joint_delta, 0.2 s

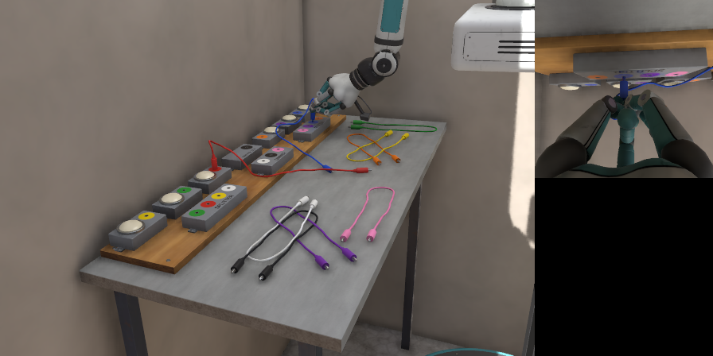R joints 43 63 107 -49 -47 -24, 586 -305 80, 81 0 -58, 49 55 68, 18, tips 0 20 116, -4 5 131, 5 7 143, 15 -16 88, -9 -2 143. Torso joints 884. Base. Camera 78 1074 473, 41 -83 -38, -91 -42 -5

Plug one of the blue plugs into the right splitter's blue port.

R491502490493541516486t500504496i489500487m494492494r497499505l509504494
